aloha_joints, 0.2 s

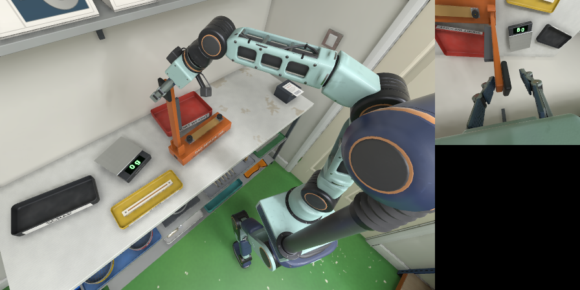R joints -28 6 19 84 -3 50 3, 448 429 438, 45 46 -77, -71 70 1, 65. Torso joints 328. Base. Camera -80 452 873, 52 -23 -82, -32 -95 6
[-0.492, 0.103, 0.340, 1.472, -0.058, 0.875, 0.048, 0.47, 0.328, 0.000, 0.000, 0.000]

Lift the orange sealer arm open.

[-0.557, 0.144, 0.382, 1.442, -0.160, 0.868, -0.005, 0.47, 0.328, 0.000, 0.000, 0.000]
